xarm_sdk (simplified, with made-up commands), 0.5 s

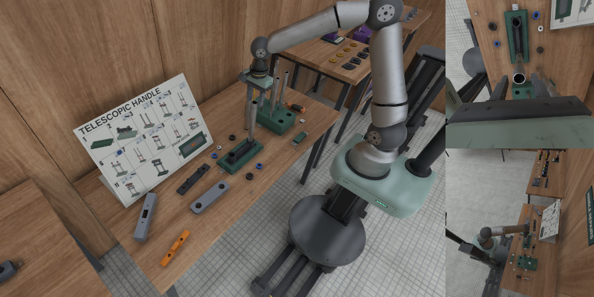R 178 -461 968, 1 0 -100, 0 -100 0, 46. Base. Camera 897 41 1633, -49 -46 -74, -69 72 0
arm.set_servo_cartesian([177.6, -461.0, 967.7, 179.8, -0.3, -0.2])
arm.set_gripper_position(359)
base.move(0.0, 0.0, 0.0)

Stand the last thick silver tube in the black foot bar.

arm.set_servo_cartesian([107.3, -534.3, 997.6, 179.9, -0.3, -0.2])
